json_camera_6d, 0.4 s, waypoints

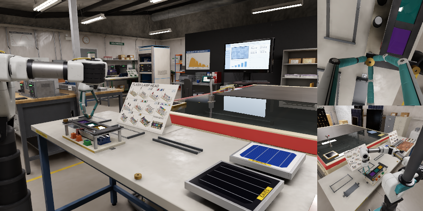R -409 58 1263, 2 98 18, -89 10 -45, 19, tips 0 -16 198, 14 7 198, -13 9 199. Base. Camera 374, -2 -98 -18
{"arm": {"position": [-0.409, 0.058, 1.263], "rotation": [0.461, 0.150, -0.874, -0.887, 0.103, -0.450], "gripper": 0.019, "thumb": [0.000, -0.016, 0.198], "index": [0.014, 0.007, 0.198], "middle": [-0.013, 0.009, 0.199]}, "base": [0.000, 0.000, 0.000]}

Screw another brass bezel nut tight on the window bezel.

{"arm": {"position": [-0.412, 0.058, 1.262], "rotation": [0.089, 0.170, -0.981, -0.996, 0.036, -0.084], "gripper": 0.025, "thumb": [0.000, 0.012, 0.187], "index": [-0.021, -0.009, 0.181], "middle": [0.018, -0.013, 0.182]}, "base": [0.000, 0.000, 0.000]}
